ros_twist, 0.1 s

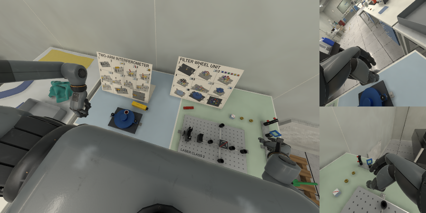R 378 -492 162, 63 11 -77, 16 -99 0, 29, tips 17 24 124, 26 69 125, 6 70 124, -13 41 67. L 247 500 197, 1 -2 -100, 100 4 1, 29, tips 17 -24 123, 26 -70 125, 6 -69 124, -13 -41 66. Base. Head 17 62. Camera 111 19 748, 45 14 -88, 29 -96 0

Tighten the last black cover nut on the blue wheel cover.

finished: true
